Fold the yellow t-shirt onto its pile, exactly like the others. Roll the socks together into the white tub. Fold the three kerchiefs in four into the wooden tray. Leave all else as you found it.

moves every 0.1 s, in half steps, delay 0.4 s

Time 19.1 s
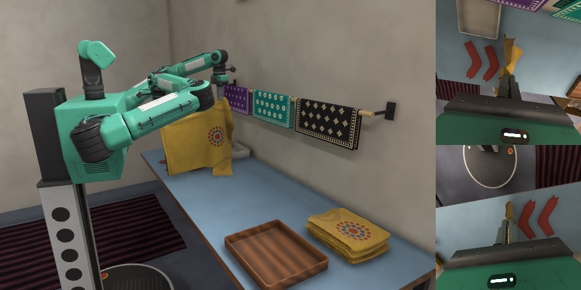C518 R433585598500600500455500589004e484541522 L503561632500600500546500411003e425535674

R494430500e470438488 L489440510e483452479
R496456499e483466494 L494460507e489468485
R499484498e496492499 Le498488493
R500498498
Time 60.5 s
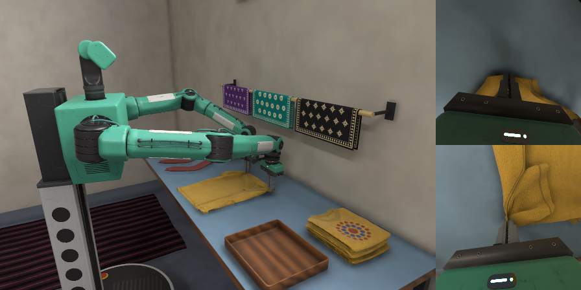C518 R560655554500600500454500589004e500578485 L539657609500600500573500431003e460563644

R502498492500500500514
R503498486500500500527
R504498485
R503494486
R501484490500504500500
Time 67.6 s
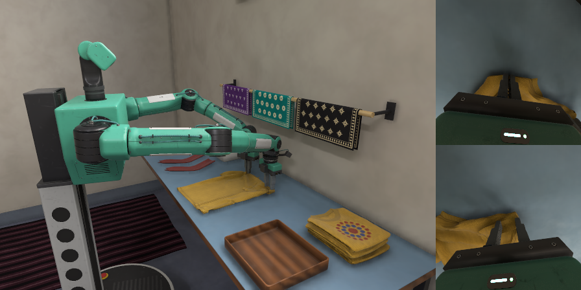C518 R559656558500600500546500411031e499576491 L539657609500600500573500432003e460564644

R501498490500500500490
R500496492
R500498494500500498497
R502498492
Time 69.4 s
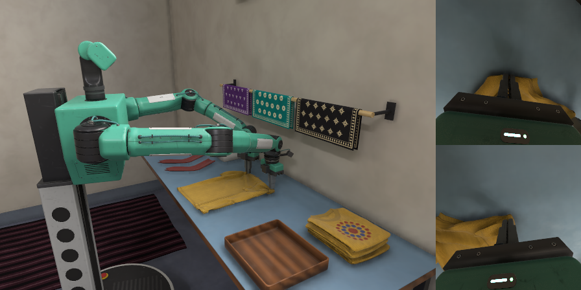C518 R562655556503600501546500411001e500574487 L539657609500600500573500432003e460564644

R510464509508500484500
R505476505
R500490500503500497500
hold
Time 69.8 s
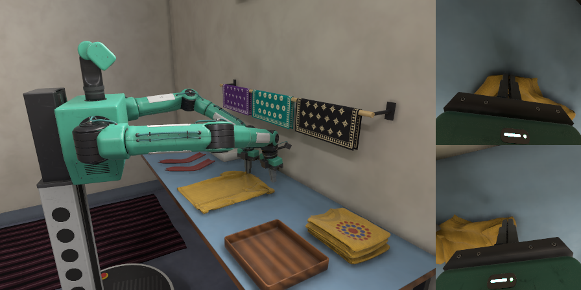C518 R564647559517598509546500411001e501568482 L539657609500600500573500432003e460564644

hold
R482512497496500509511
R469524494489500518522
R466530495488500522500
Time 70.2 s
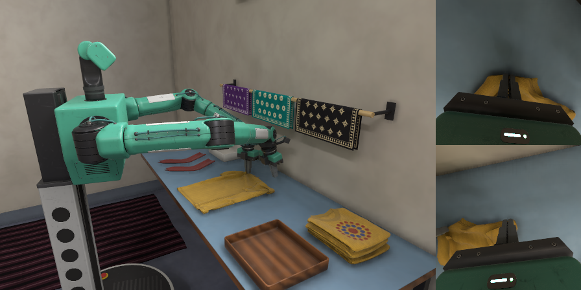C518 R566642560524596513546500411001e501565479 L539657609500600500573500432003e460564644

R472528495488500522512
R478528496488500522500
R485526496488500522500
R490528498494500515500
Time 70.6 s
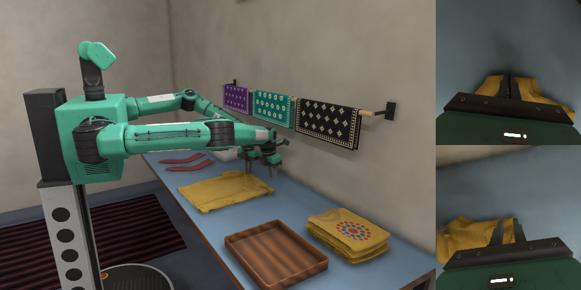C518 R564644559520597511546500411022e501567480 L539657609500600500573500432003e460564644

R494526499
R497524497
R499520498
R499516498
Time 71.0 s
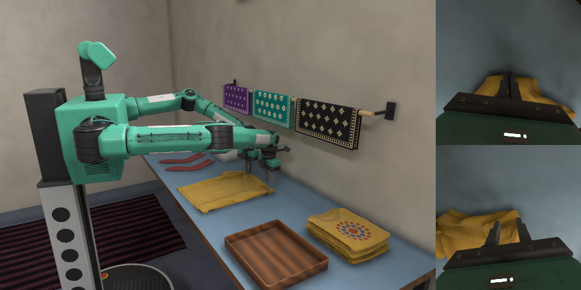C518 R559651559502600501546500411035e500572488 L539657609500600500573500432003e460564644

R498514500
R498510500
hold
R497500497
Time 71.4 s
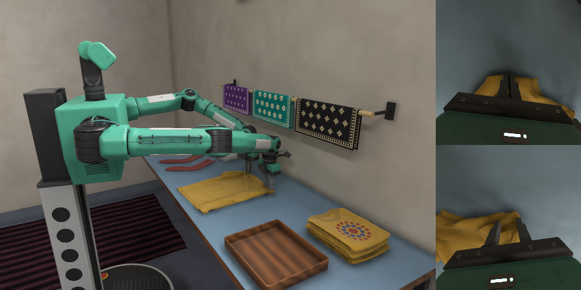C518 R558657558500600500546500411035e499576491 L539657609500600500573500432003e460564644

hold
hold
hold
R498500500
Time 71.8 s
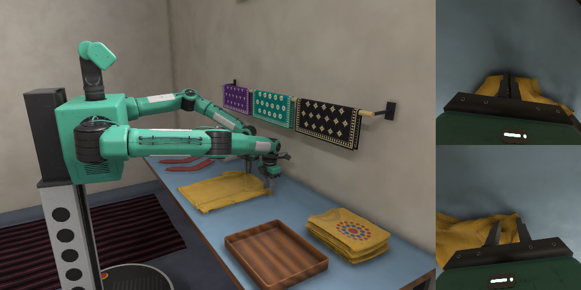C518 R559659559500600500546500411035e499578491 L539657609500600500573500432003e460564644

R499500498500500500492
R499500496
R500498492500500500490
R500498492
R502498492500500500492
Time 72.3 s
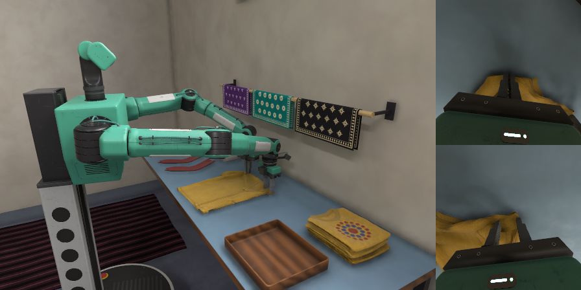C518 R559659559500600500546500411035e499578491 L539657609500600500573500432003e460564644

R502498492
R500498492500500500495
R500498492
R502498492500500498496
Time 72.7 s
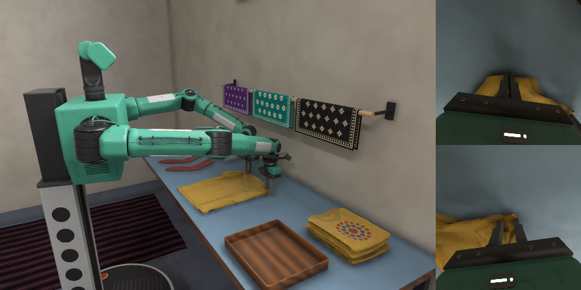C518 R559659558500600500546500411024e499578491 L539657609500600500573500432003e460564644

R502498492
hold
R499500496
hold
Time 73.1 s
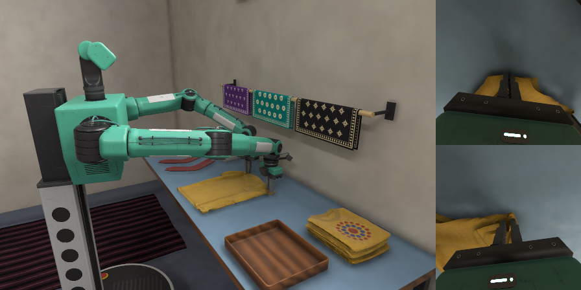C518 R560659556500600500546500411011e499578490 L539657609500600500573500432003e460564644

hold
R499498496
hold
hold
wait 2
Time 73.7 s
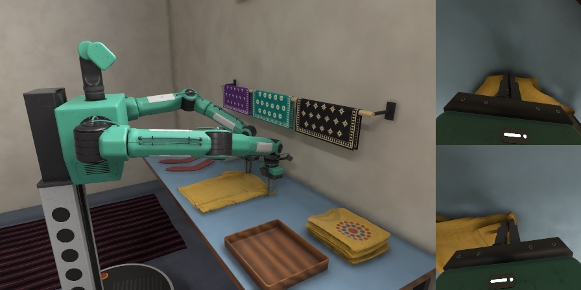C518 R560659555500600500546500411006e499578489 L539657609500600500573500432003e460564644

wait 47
R500480500504500493500
R505462503505500487500
R508450502508500484500
R507450504508500484500
R507450504509500482500
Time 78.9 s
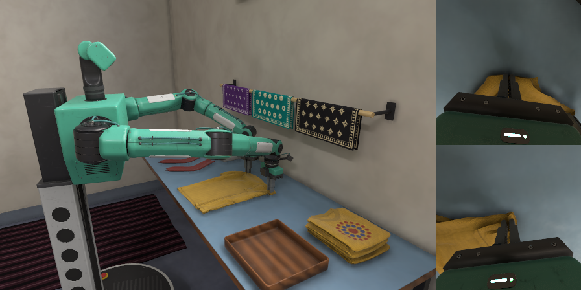C518 R560659555500600500546500411006e499578489 L539657609500600500573500432003e460564644

R507452506509500482500e502468478
R507452506508500484500e499468479
R507454504508500485500e500470485
R504472501506500491500e500488492
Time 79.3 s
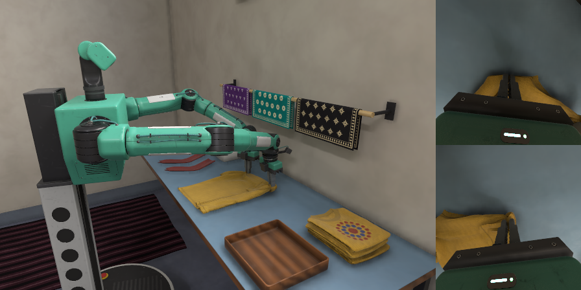C518 R562651556511599505546500411006e501571482 L539657609500600500573500432003e460564644

R500488500503500497495
hold
L498496500
hold
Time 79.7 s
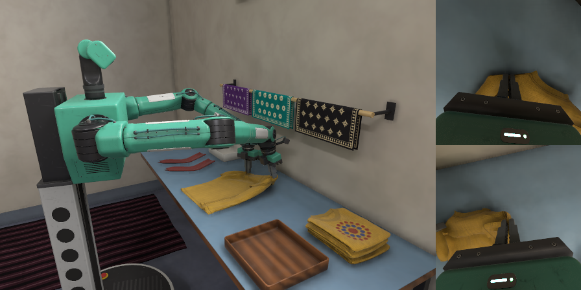C518 R564641557523597511546500411005e501563477 L539657609500600500573500432003e461563644

hold
hold
hold
hold
hold
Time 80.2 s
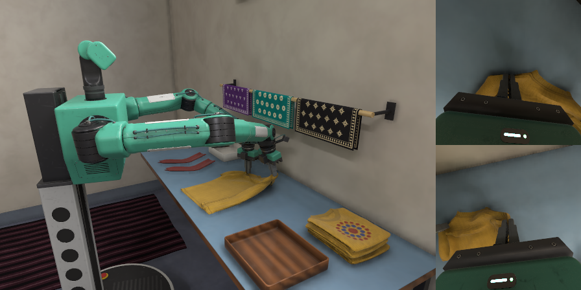C518 R564640558524596513546500411004e501562476 L539657609500600500573500432003e460563644

R501508494500500502500 L501498502
R508518492 L506498508500498500500
R511526490499500504500 L510498509500496500500
R509526490497500503500 L510498509500496500500
R509524490497500503500 L510498511502496500500
R509522490497500503500 L508498508
R511522490499500504500 L505506505
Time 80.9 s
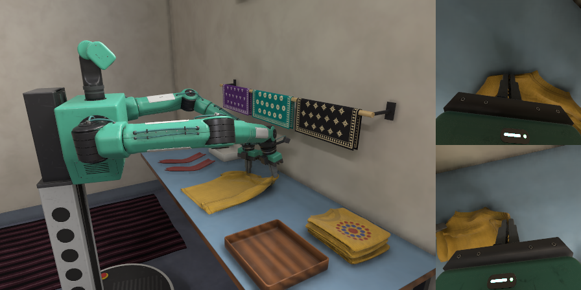C518 R565642557523596512546500411003e501564476 L540657610500600500574500432003e461564644

R509520490499500504500 L500514502500500500512
R504512493 L495512503
R501504496 L491504504500500498511
L488498507
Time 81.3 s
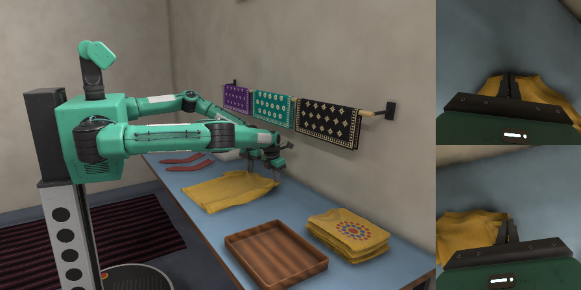C518 R568648555520597510546500411003e501568479 L543657612500600500575500434003e461565642

L487498509500500500510
L488498507
L488496507
L485480500
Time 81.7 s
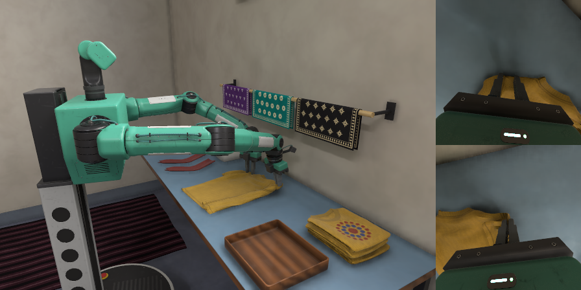C518 R569651554518598510546500411003e501571480 L543659612500600500575500434024e461567643

L481464495
L478454488e494470509
L473458485e492466508
L469460477500502500500
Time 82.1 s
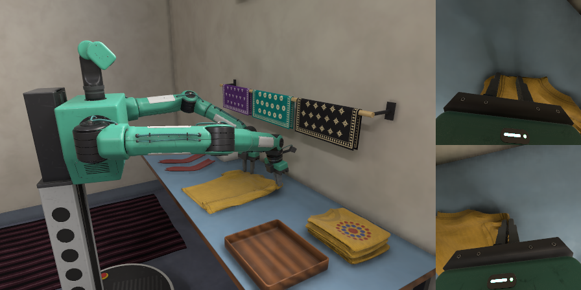C518 R569651554518598510546500411004e501571480 L540659614500600500575500434036e460566645

L460464469500506500500
L453462459498510501500
L447462449498510501500
L443462440500510500500e494466499
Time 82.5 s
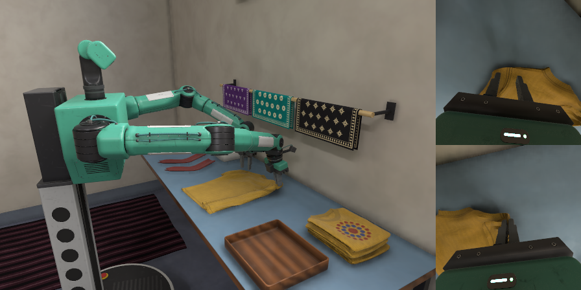C518 R569651554519598510546500411003e501570480 L536651612500600500575500434036e457559648

L441466433500510500500e498464491
L442470427500510502500
L442474427500508502500
L446480428500508500500
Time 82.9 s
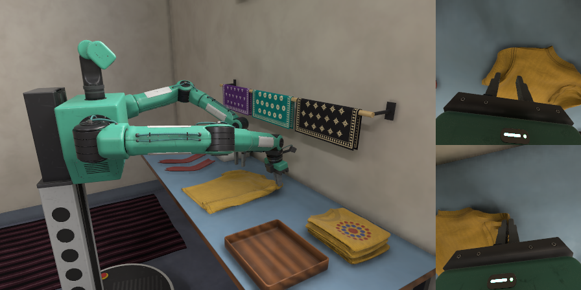C518 R569651554518598510546500411003e501571480 L527644605500600500571500430036e454552652

L452486430500510500500
L458494431500508502500e519490466
L461498434500506502500
L465498433500504500500
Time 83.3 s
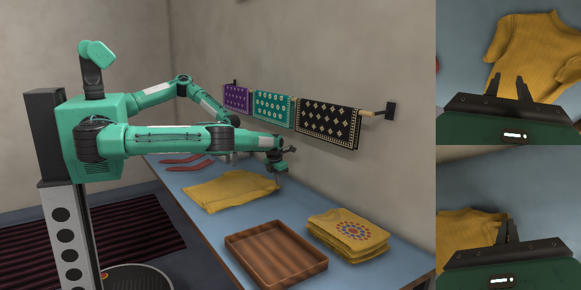C518 R569651554519598510546500411003e501571480 L515638590500600500566500425036e453545650

L466498431500504500500
L468498432500504500500
L468502430500504500500e522500454
L471504429498504500500e523500450
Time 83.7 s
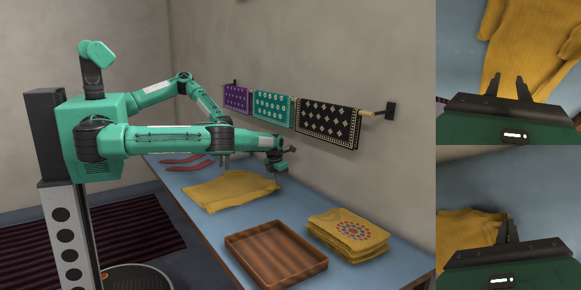C518 R569651554519598510546500411003e501571480 L507636578500600500562500422036e456541644

L471504427500504500500
L473504427500504500500
L476508426500504500500
L478510426498504500500
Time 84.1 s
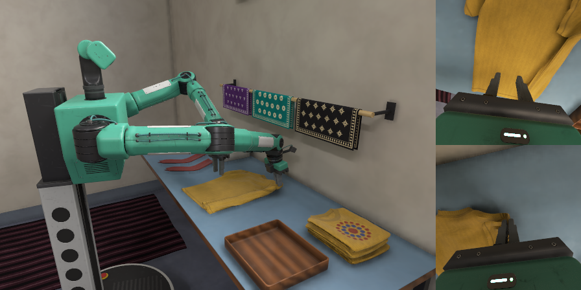C518 R569651554519598510546500411003e501571480 L499637562500600500560500420036e460540636

L478512424500504500500e520514437
L481516423500504500500e520514431
L483518421500504500500e518518428
L485522420498504500500
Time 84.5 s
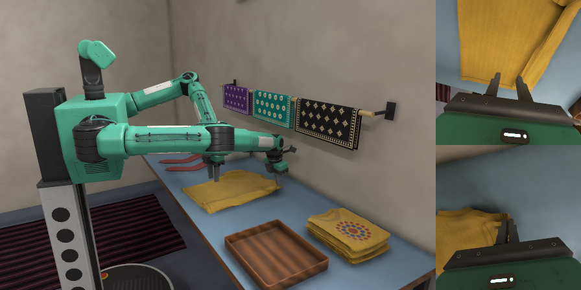C518 R569651554519598510546500411003e501571480 L494638546500600500557500418036e465541624

L488522427498504500500
L493514455
L496504484
L498498500
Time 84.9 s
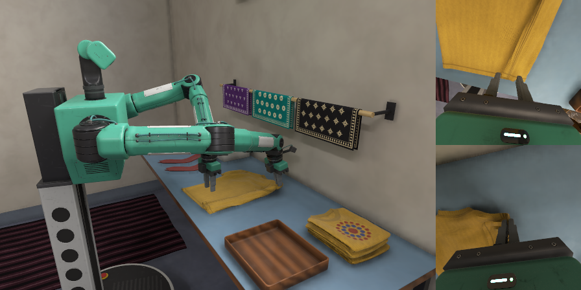C518 R569651554518598510546500411003e501571480 L491641532500600501555501417036e469543610

hold
hold
hold
L497498503
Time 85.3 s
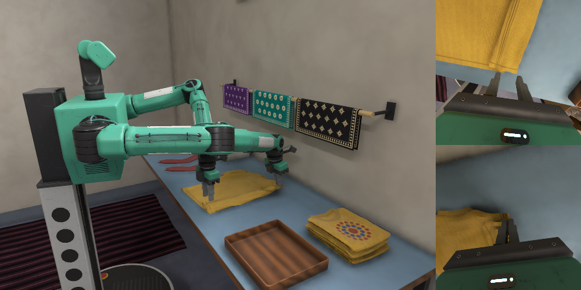C518 R570651553518598510546500411003e501571480 L489645519500600500553500415036e471547601

hold
hold
hold
R493514502497500503500 L499510506
R491530504496500507500 L499522510
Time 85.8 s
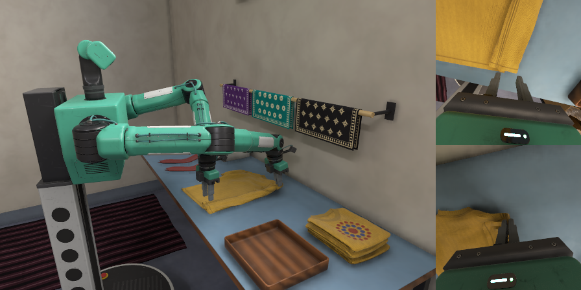C518 R569651553518598510546500411003e501571480 L489645520500600500553500415036e471547601

R488538505496500509500 L500528515
R490534506496500507511 L501524513
R490520508 L499522510e502512499
R489506510500500502511 L498520510
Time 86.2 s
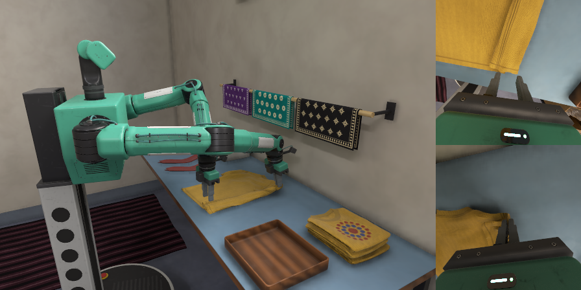C518 R569653554517598509546500411003e501571481 L489647520500600500553500415036e471548601

R491498510 L498518508
R493498513500500500511 L498518508
R493498513 L498518508
R491494510 L499516506
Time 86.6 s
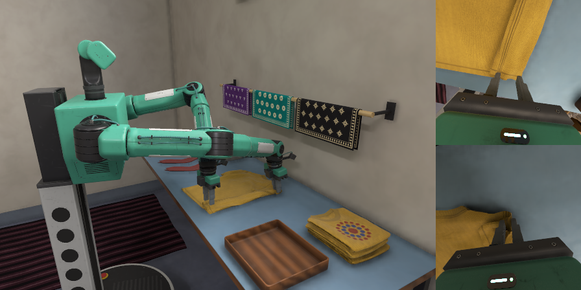C518 R568659555512599507546500411024e500576486 L489652523500600500553500415036e472551602

R492480506 L499512504
R496466501 L498510501
R498462500 L498510501
R495464503 L498510500
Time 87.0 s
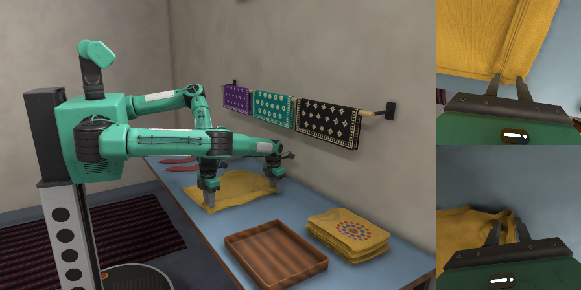C518 R566659557512599507546500411036e500577488 L489656524500600500553500415036e472553602

R484466514496496507500 L500508500
R470470527491492512500 L498508501
R453474548490490516500 L498510501
R444478556490492516500
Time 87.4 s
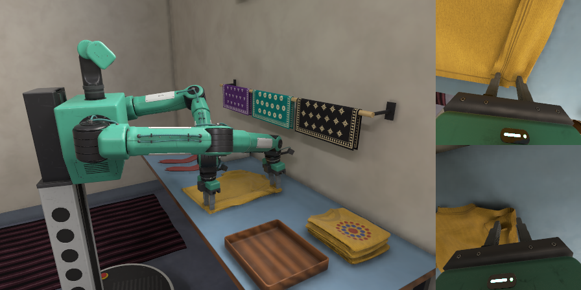C518 R566654558512599507546500411036e500574487 L489659524500600500553500415036e472555602

R461486540495494511500 L498510501
R484494514
R498498500500500500500
hold
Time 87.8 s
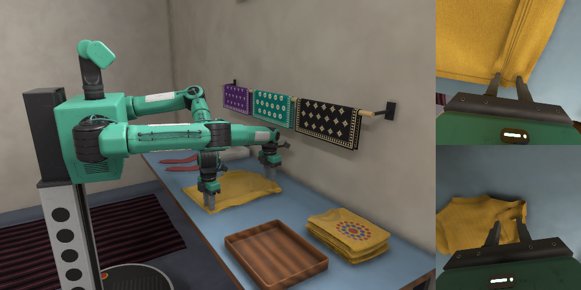C518 R559647565503600502550500414036e499571493 L489659524500600500553500415036e472556602

R499500498
R500516492 L498506501
R504532485 L498502500
R505540481
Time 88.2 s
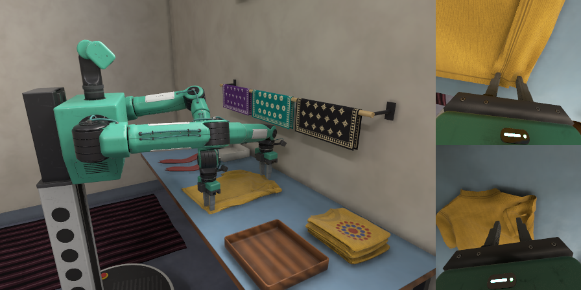C518 R556646569500600500552500414036e498571499 L489659524499600500553501415036e472556602

R504536483
R501528488
R500524494
R499518496
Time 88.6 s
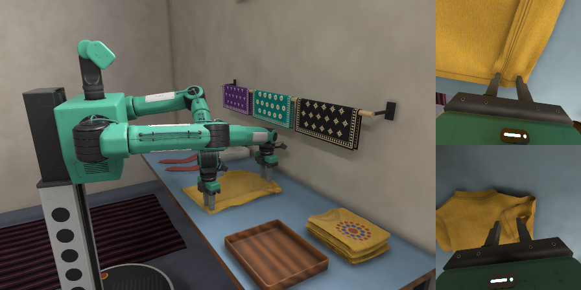C518 R557651567500600500552500414036e498573498 L489659524499600500553500415036e472556602

R499514498
R498510500
R498508500500500500492 L500502502500502498491
R499502498 L500502498500502498490
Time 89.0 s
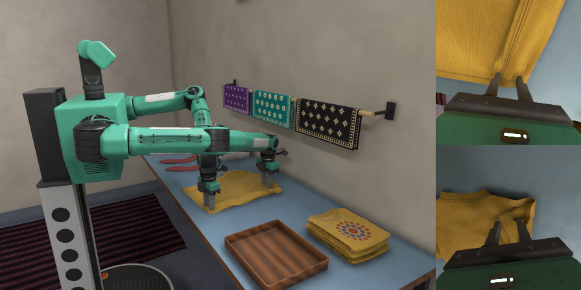C518 R557657564500600500552500414036e498577497 L489659524500600500553500415036e472556602

R500500494500500500495 L501504494500500500494
R500498494 L502504492
R502498492500500500494 L502502492498500500493
R501498494 L502502492
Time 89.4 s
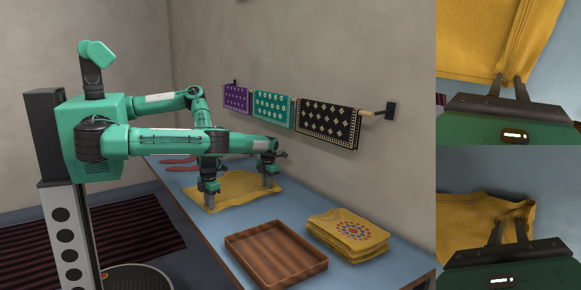C518 R558660564500600500552500414028e497579498 L489659525500600501553500415026e472555602

R500498492500500500494 L501504494498500500494
R500498494 L501504494
R501498494500500500497 L502504492500500498496
R500498494 L502504492
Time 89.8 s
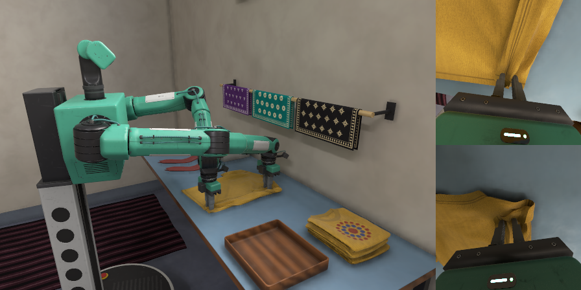C518 R558660563500600500552500414017e497579497 L490659523499600501553501415016e473556601

R500498492500500500495 L502502492
hold
L499504496
R499498498
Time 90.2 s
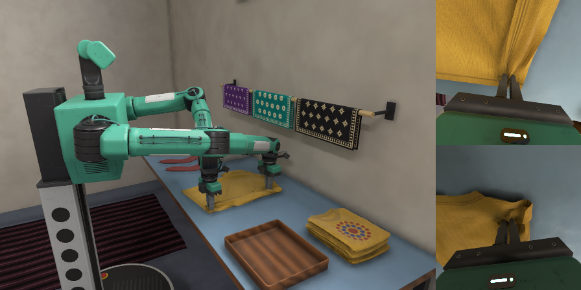C518 R559660562500600500552500414006e498579496 L491659522500600501553500415006e473556600

hold
hold
hold
R495488503500498498500 L498496501
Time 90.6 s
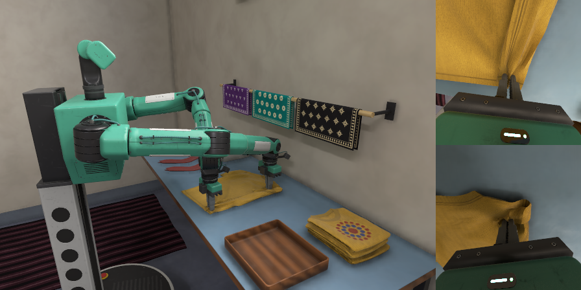C518 R559660561500600500552500414003e498579496 L491659521500600501553500415006e473557599

R494478507500496498500 L497490503e499492504
R493472511500494500500 L495486505e499490506
R490474514500492500500 L495484505500500500495e498490508
R488478515500492500500 L495486505
R487482517500494500500 L497490505
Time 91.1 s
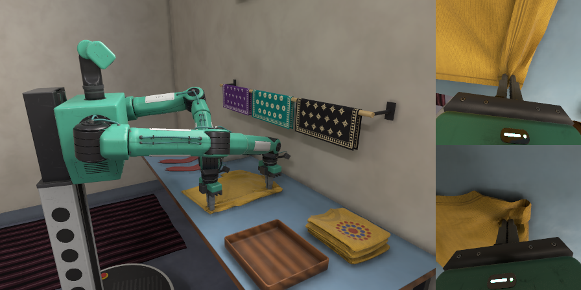C518 R559660561500600500552500414003e498578495 L491659521500600501553500415006e473557599

R484486521500492500500 L494494507
R483488525500488500500 L494496507
R480490530500486500500 L494496509
R479490534500488500500 L494496509
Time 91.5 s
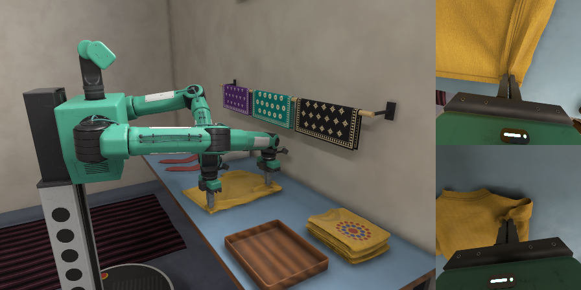C518 R558654564500600500556500417003e498575496 L491656522500600500553500415004e472554600

R477492533500488500500 L494496509
R477494531500488500500 L492498508
R480498528500488500500 L492500506
R480502528500490500500 L494500507
